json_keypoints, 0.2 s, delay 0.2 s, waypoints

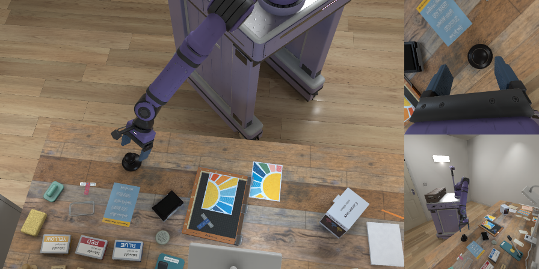R 376 -885 107, 10 -54 -84, -99 -17 -1, 80. Camera 1048 -1028 1417, -39 25 -89, 61 79 -5
{"arm": {"points": [363.7, -821.1, 207.4, 424.9, -876.8, 107.2, 326.3, -894.0, 106.5]}}

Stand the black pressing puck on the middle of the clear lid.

{"arm": {"points": [350.2, -828.9, 201.0, 411.0, -885.0, 100.6, 312.3, -902.1, 100.4]}}
